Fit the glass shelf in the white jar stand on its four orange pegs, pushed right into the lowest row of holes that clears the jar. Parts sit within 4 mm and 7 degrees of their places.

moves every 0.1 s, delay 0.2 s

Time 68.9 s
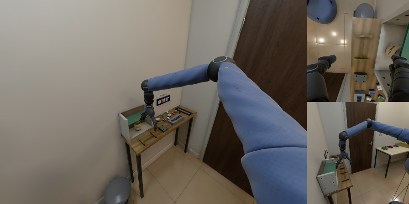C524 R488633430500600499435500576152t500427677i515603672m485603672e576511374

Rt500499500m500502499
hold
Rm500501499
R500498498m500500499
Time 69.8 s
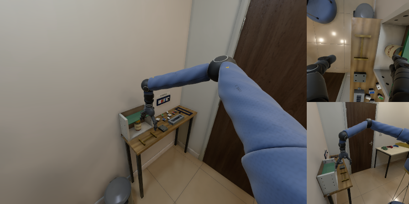C524 R490631428498600502435497576152t500426677i515604671m485604671e584509371

R502467495516500515500e559504479
R499474497513500512500e546507483
R499483497509500508500e531507488
R498491499504500505500
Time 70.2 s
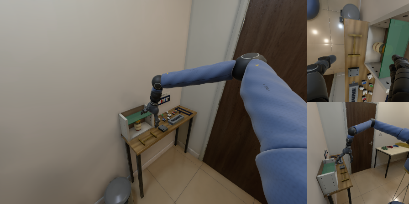C524 R491618427479594525438467571152t500426677i515603671m485604672e607509363

R499496499
hold
hold
hold
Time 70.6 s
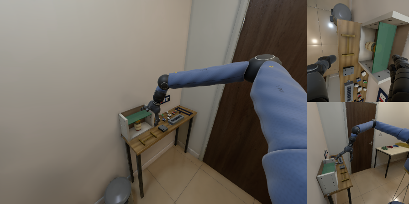C524 R491615427473591531441459569152t500427677i515603672m485604672e612509361

hold
hold
hold
hold
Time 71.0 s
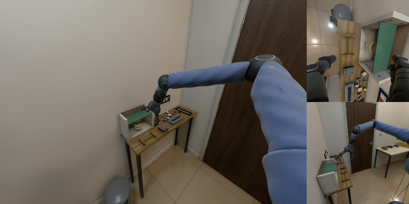C524 R491615427473591530441459569152t500427677i515603672m485604672e612509361

hold
hold
hold
hold
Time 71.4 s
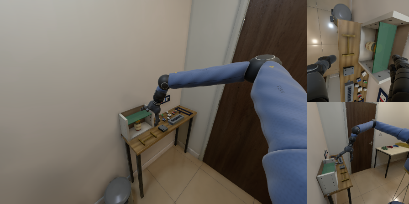C524 R491615427473591530441459569152t500427677i515603672m485604672e612509361

hold
hold
hold
hold
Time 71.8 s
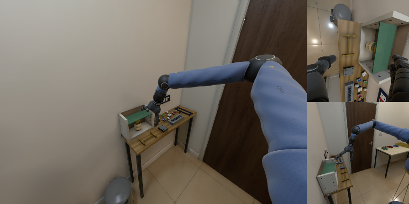C524 R491615427473591530441459569152t500427677i515603672m485604672e612509361

done
